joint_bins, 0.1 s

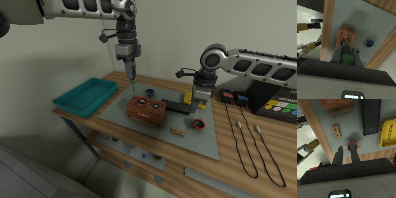R joints 95 47 -89 108 94 -94 -8, 424 -186 995, 1 -1 -100, 94 -35 1, 22. L joints 122 12 -119 65 -53 86 118, 525 77 1102, 1 -1 -100, 96 -28 2, 29. Torso joints 411. Base. Head 0 40. Camera 124 1 1294, 77 1 -64, 1 -100 0

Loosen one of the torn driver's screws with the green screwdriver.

128 128 128 128 128 128 128 52 131 126 122 127 134 125 172 0 128 128 128 128 128 128
